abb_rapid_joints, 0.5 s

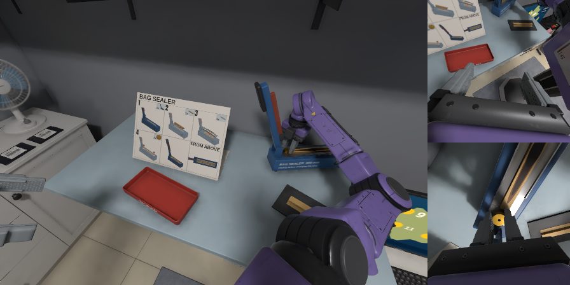R joints -47 65 -114 90 23 134 21, 288 -680 938, 0 0 -100, -100 9 0, 24. L joints 116 48 82 98 129 83 -82, 448 47 1167, -22 -75 -62, -97 26 3, 94. Torso joints 724. Base. Camera 109 -59 1453, 54 -54 -65, -71 -71 0
T_ROB_R: MoveAbsJ [-47.0,64.5,-113.8,89.5,22.8,133.6,21.0], vmax, fine, tool0;
T_ROB_R: g_MoveTo 24.1;
T_ROB_L: MoveAbsJ [116.0,47.9,82.4,98.5,128.7,82.9,-81.5], vmax, fine, tool0;
T_ROB_L: g_MoveTo 94.0;
Set_torso [723.7];
Set_base [0.0,0.0,0.0];

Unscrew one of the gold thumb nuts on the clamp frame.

T_ROB_R: MoveAbsJ [-44.0,63.6,-114.9,89.8,18.9,136.4,41.5], vmax, fine, tool0;
T_ROB_R: g_MoveTo 39.1;
T_ROB_L: MoveAbsJ [116.0,48.0,82.4,98.5,128.7,82.9,-81.5], vmax, fine, tool0;
